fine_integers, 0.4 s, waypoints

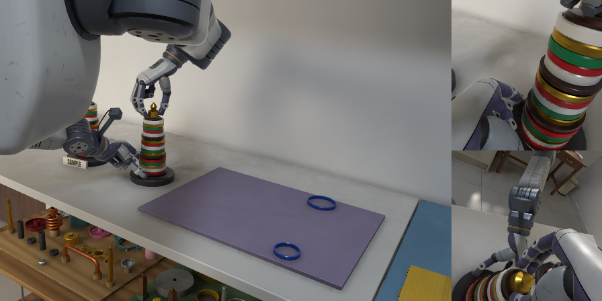R 637 -45 193, 0 0 -100, -56 83 0, 31, tips 15 24 125, 24 69 125, 7 70 125, -10 40 65, -21 39 59. L 628 -20 27, 20 -68 -70, -96 -27 -2, 53, tips 21 -1 125, 18 -94 126, 6 -44 73, -10 -40 65, -21 -40 59. Base. Camera -427 -375 468, 94 11 -32, 14 -99 7
63672,-4456,19321,-9238,30005,-28,3080,1511,2366,12451,2355,6930,12495,664,6963,12496,-975,4014,6499,-2107,3883,5867,62816,-2039,2743,20240,-15419,8594,5271,2127,-100,12474,1807,-9376,12611,607,-4366,7255,-996,-4003,6505,-2131,-3962,5851,0,0,0

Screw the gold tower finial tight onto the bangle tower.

64036,-4514,19058,-9248,30024,-22,2986,1508,2470,12431,2353,6870,12492,666,6956,12499,-975,4014,6599,-2107,3883,5967,62749,-1912,1425,20389,-15382,8304,5213,1470,-121,12470,1474,-9399,12577,606,-4365,7243,-1002,-3997,6489,-2106,-3966,5853,4,8,-2
